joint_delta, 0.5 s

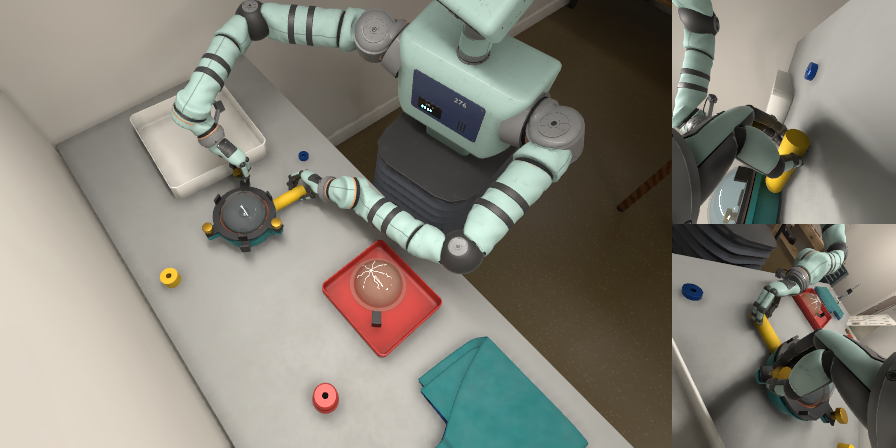R joints 68 80 -62 86 153 -88 -57, 497 -331 94, 1 -3 -100, -11 99 -3, 13, tips 13 22 104, 18 46 105, 3 50 105. L joints 78 18 -83 94 38 -27 20, 413 -214 23, 36 -40 -84, 19 92 -35, 25, tips 14 -21 104, 18 -59 105, 3 -59 106. Torso joints 196. Base. Camera 816 268 979, -37 -31 -88, -66 75 1

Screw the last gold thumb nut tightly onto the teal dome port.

R503542497664267630571487t501510498i500495499m501494497 L497499502501500494504485t510450463i498539477m501523490 B500500500
